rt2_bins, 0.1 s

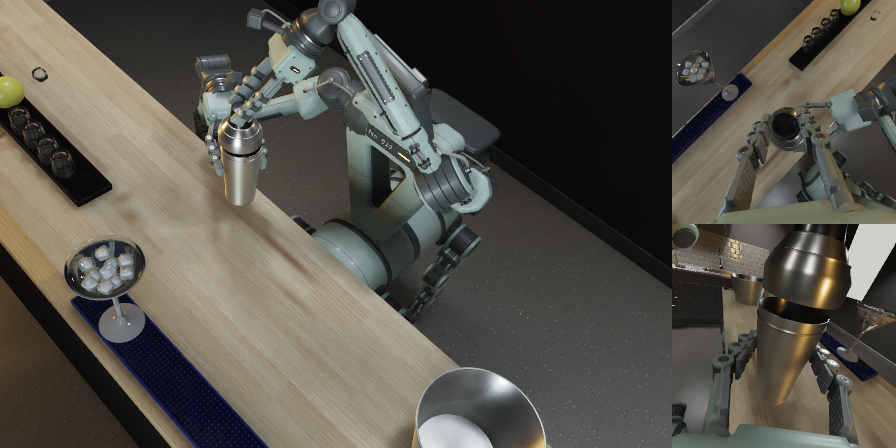R 504 -94 154, 45 88 -17, 89 -45 0, 72. L 508 -91 301, 48 -34 -81, -58 -81 -1, 36. Camera 1031 506 998, -52 -35 -78, -69 71 14

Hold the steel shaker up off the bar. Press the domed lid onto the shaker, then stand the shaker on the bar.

0 128 128 128 128 128 128 119 128 127 128 128 128 128 254
